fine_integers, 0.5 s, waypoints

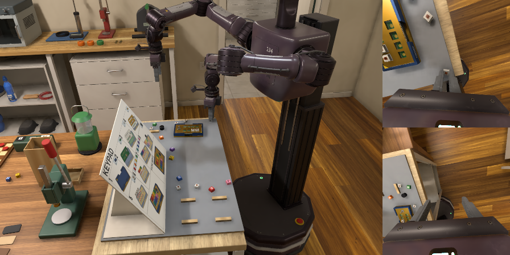R 479 -409 188, 0 0 -100, -40 -92 0, 77. L 294 -164 33, 0 0 -100, -65 -76 0, 13. Base. Camera 828 955 800, -30 -78 -56, -93 37 -3
47938,-40855,18826,-30735,6411,-12,7729,29391,-16429,3266,29464,-10799,42,1258,0,0,0

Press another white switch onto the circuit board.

47960,-40833,18829,-30743,6411,-11,7729,29381,-16352,3294,29481,-10810,1,0,11,-12,2
